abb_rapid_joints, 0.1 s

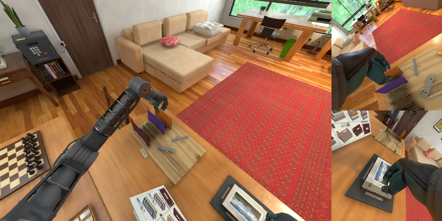R joints 36 92 -72 110 -61 33 112, 372 -396 116, -2 -1 -100, 51 86 -2, 19, tips 15 30 125, 24 63 126, 6 64 126, -10 40 66. L joints 49 28 -28 80 47 -81 -4, 670 230 282, -6 1 -100, -90 44 6, 20, tips 15 -29 124, 24 -64 125, 7 -64 125, -10 -41 65. Torso joints 455. Base. Camera 233 28 817, 62 24 -75, 36 -93 0
T_ROB_R: MoveAbsJ [35.9,91.6,-72.4,109.9,-60.7,32.8,112.0], vmax, fine, tool0;
T_ROB_R: g_MoveTo 19.4;
T_ROB_R: Set_thumb [14.8,29.5,124.6];
T_ROB_R: Set_index [23.8,63.4,125.8];
T_ROB_R: Set_middle [6.3,64.5,125.5];
T_ROB_R: Set_ring [-9.7,40.1,66.2];
T_ROB_L: MoveAbsJ [49.3,27.9,-28.1,79.8,47.2,-80.9,-4.2], vmax, fine, tool0;
T_ROB_L: g_MoveTo 19.8;
T_ROB_L: Set_thumb [15.3,-29.3,124.2];
T_ROB_L: Set_index [23.5,-64.1,125.3];
T_ROB_L: Set_middle [6.8,-64.2,124.9];
T_ROB_L: Set_ring [-9.9,-40.7,65.5];
Set_torso [455.1];
Set_base [0.0,0.0,0.0];

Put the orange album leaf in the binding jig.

T_ROB_R: MoveAbsJ [36.0,91.8,-72.2,110.0,-60.5,33.1,112.0], vmax, fine, tool0;
T_ROB_R: g_MoveTo 19.0;
T_ROB_R: Set_thumb [14.6,30.3,123.9];
T_ROB_R: Set_index [23.8,63.6,125.8];
T_ROB_R: Set_middle [6.3,64.4,125.6];
T_ROB_R: Set_ring [-9.8,40.1,66.3];
T_ROB_L: g_MoveTo 20.0;
T_ROB_L: Set_thumb [15.2,-29.2,124.2];
T_ROB_L: Set_ring [-9.8,-40.5,64.9];
Set_base [-0.1,0.0,0.0];
